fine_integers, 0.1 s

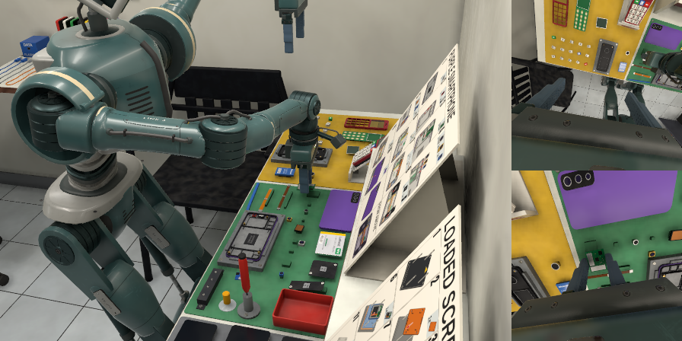R 438 116 37, 1 1 -100, 4 -100 -1, 32. L 365 338 320, 0 0 -100, 0 -100 0, 110. Base. Camera 698 -992 759, -28 81 -51, 95 29 -7
43783,11563,3672,-31340,-705,-119,3155,36493,33794,32007,31413,24,6,11000,0,0,0

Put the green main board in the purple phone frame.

41948,7898,4772,-31352,-569,-109,2991,36486,33746,32030,31419,23,8,11000,-8,-4,-1
